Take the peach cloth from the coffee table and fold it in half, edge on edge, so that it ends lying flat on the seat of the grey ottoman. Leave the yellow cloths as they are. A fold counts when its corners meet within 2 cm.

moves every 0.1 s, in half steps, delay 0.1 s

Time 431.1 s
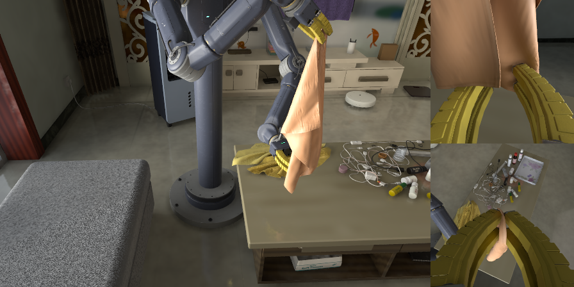C533 R582564489571565528536500407000e479584491 L580686484536509407407500464033e590628600

hold
hold
hold
hold
hold
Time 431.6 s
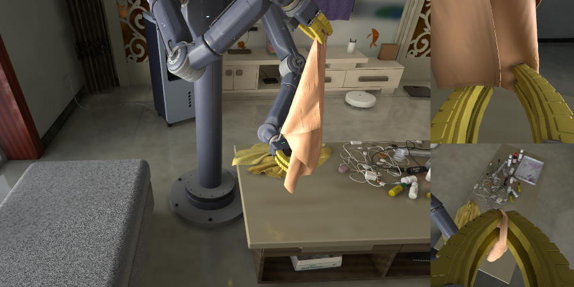C533 R582564489571565528536500407000e479584491 L580686484536509407407500464033e590628600

R504498499500512500500 L508502503502500501540
R511498500500524500500e504514508 L513502505502500501540
R513500498498528499500 L517502506500498500540
R511500498499528497500 L515502505500500500540
R510496497501528498500 L514502507500500500540
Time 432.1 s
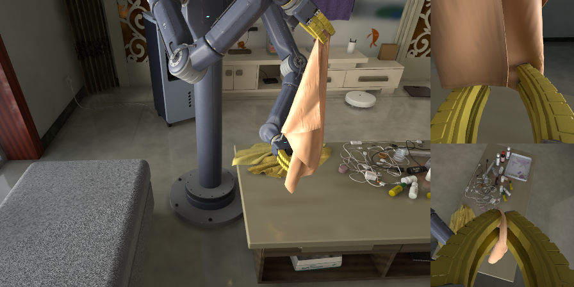C533 R584564488575564515520500402000e480586492 L583686485537509407407500463049e592628601

R511498498500528500500 L517502506500500500540
R513498498500528500500 L515502505500500500536
R511498498500528500500 L515502505e511494500
R511498498500528500500 L514502507
R511498498498526499500 L515502505
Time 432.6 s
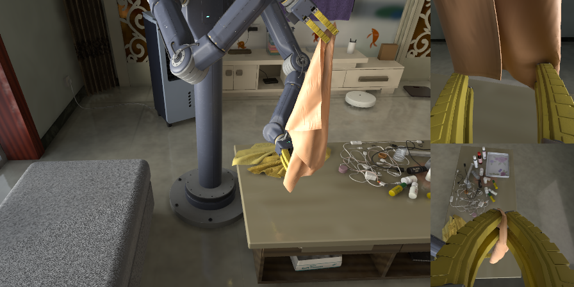C533 R587564488577564495493500400000e481587493 L587687486536509407407500464099e595627602

R506498500498516499500
R502500501500506500500 L504500501
hold
R500500500
hold
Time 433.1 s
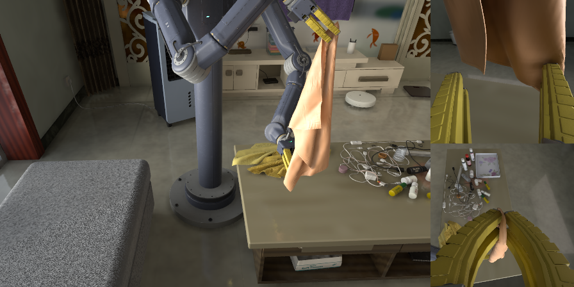C533 R588564488576564487483500401000e482586493 L589687487536509407407500464105e596627602

hold
hold
hold
hold
hold
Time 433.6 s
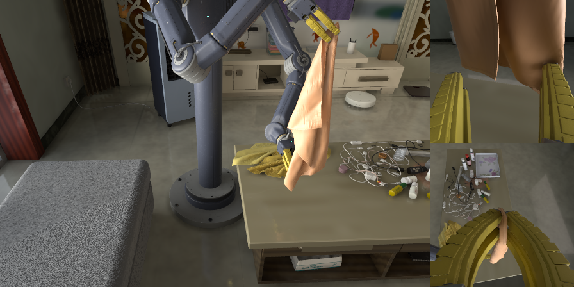C533 R588564488576564487483500401000e482586493 L589687487536509407407500463105e596627602

hold
hold
hold
hold
hold
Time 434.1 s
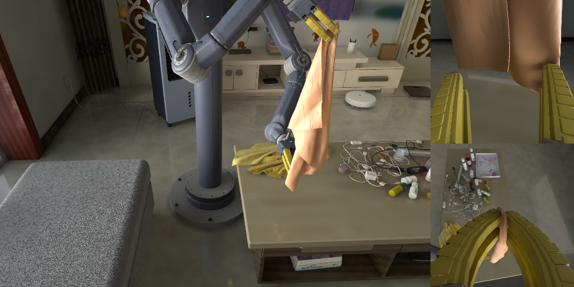C533 R588564488576564487483500401000e482586493 L589687487536509407407500463105e596627602

hold
hold
hold
hold
hold
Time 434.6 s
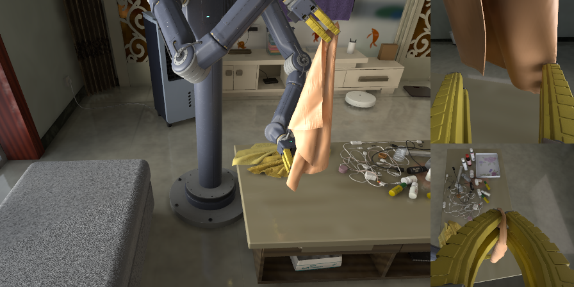C533 R588564488576564487483500401000e482586493 L589687487536509407407500463105e596627602

hold
hold
hold
hold
hold
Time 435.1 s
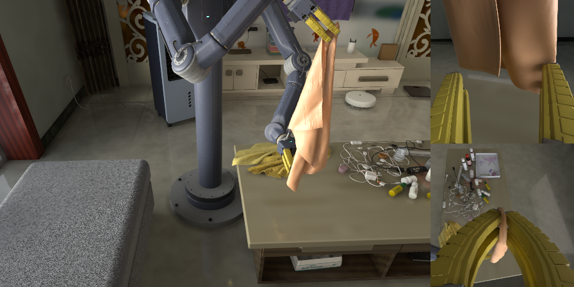C533 R588564488576564487483500401000e482586493 L589687487536509407407500464105e596627602

hold
hold
hold
hold
hold
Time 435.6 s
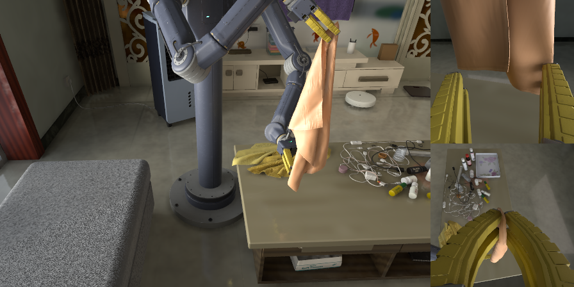C533 R588564488576564487483500401000e482586493 L589687487536509407407500463105e596627602

hold
hold
hold
hold
hold
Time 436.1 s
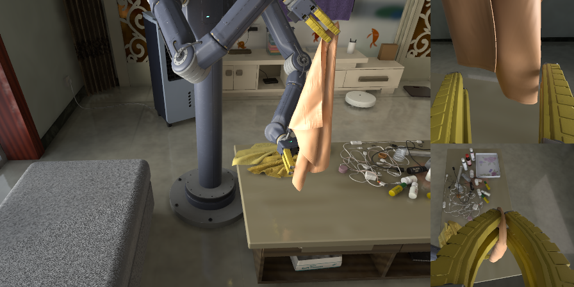C533 R588564488576564487483500401000e482586493 L589687487536509407407500463105e596627602

hold
hold
hold
hold
hold
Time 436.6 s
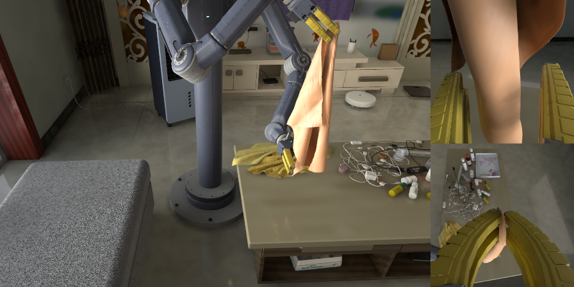C533 R588564488576564487483500401000e482586493 L589687487536509407407500463105e596627602

hold
hold
hold
hold
hold
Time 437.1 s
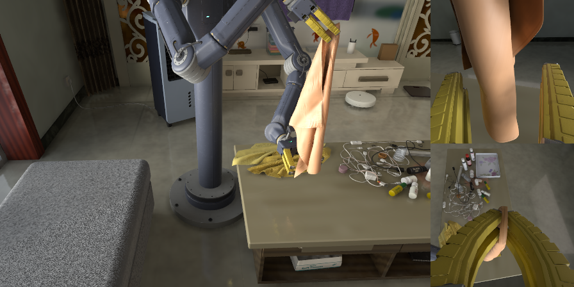C533 R588564488576564487483500401000e482586493 L589687487536509407407500463105e596627602

hold
hold
hold
hold
hold
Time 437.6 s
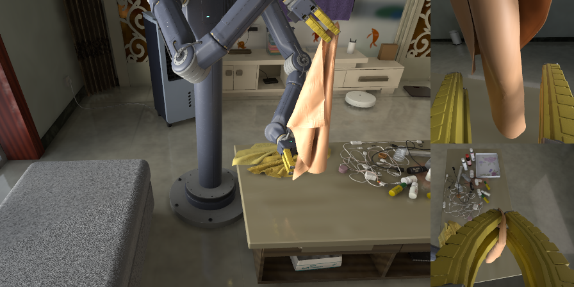C533 R588564488576564487483500401000e482586493 L589687487536509407407500463105e596627602

hold
hold
hold
hold
hold
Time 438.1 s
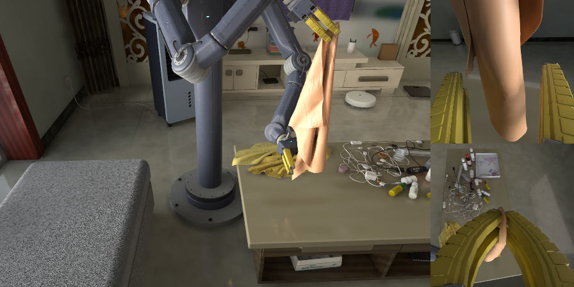C533 R588564488576564487483500401000e482586493 L589687487536509407407500463105e596627602

hold
hold
hold
hold
hold
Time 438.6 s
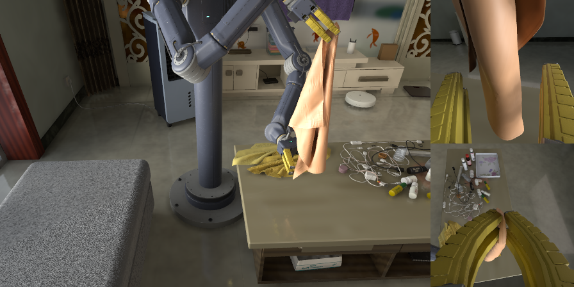C533 R588564488576564487483500401000e482586493 L589687487536509407407500463105e596627602

hold
hold
hold
hold
hold
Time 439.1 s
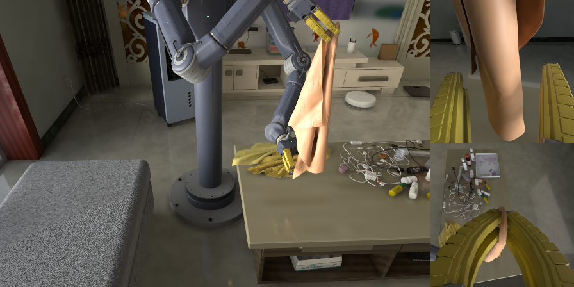C533 R588564488576564487483500401000e482586493 L589687487536509407407500463105e596627602

hold
hold
hold
hold
hold
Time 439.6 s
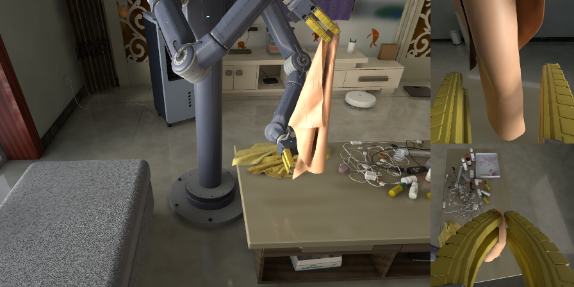C533 R588564488576564487483500401000e482586493 L589687487536509407407500463105e596627602

hold
hold
hold
hold
hold
